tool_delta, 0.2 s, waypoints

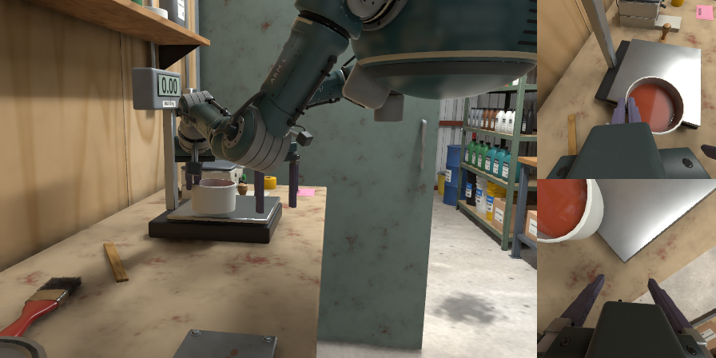R 20 223 931, 0 100 0, 80 0 60, 80. L -169 183 954, -17 74 65, 97 1 24, 5. Camera 319, 0 18 98, 100 -1 0

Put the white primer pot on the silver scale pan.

R500500500500500500500 L540523532499501499495
